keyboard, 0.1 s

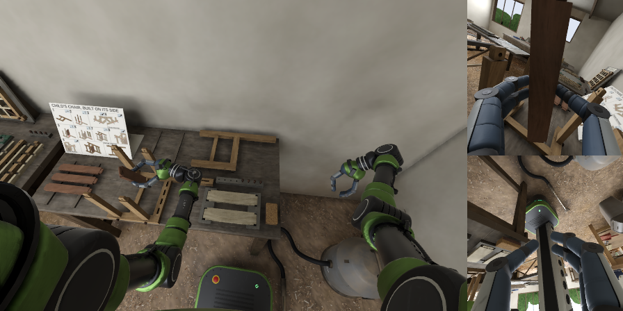R 467 807 368, -29 85 -43, 76 -6 -64, 18, tips 0 -18 146, 12 17 146, -12 17 146. L -405 709 392, -96 1 -26, -25 -33 91, 36, tips 0 23 144, 12 -30 146, -12 -30 146. Base. Head 8 55. Camera 1770, 0 82 57, 100 0 0

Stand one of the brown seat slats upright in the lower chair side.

L> d11 f11 w11 k3 e3 x15
